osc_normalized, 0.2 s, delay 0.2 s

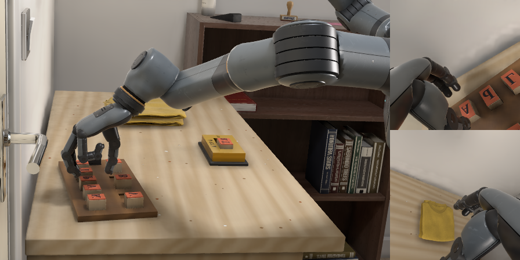R 542 -314 399, 0 0 -100, 100 0 0, 96, tips 17 -13 122, 29 106 123, 6 107 125, -18 107 121. L 672 299 75, 1 0 -100, -85 -53 -1, 46, tips 17 -15 124, 26 -78 125, 6 -78 125, -13 -40 66. Camera 210 1409 500, 22 -94 -27, -97 -25 7

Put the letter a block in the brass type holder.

[0.000, 0.000, 0.000, 0.000, 0.000, 0.000, -1.00, 0.000, 0.000, 0.000, 0.000, 0.000, 0.000, 0.000, 0.000, 0.000, 0.000, 0.000, 0.000, -0.005, 0.001, -0.088, 0.000, 0.000, 0.000, 0.04, 0.000, 0.000, 0.000, 0.000, 0.000, 0.000, 0.000, 0.000, 0.000, 0.000, 0.000, 0.000]
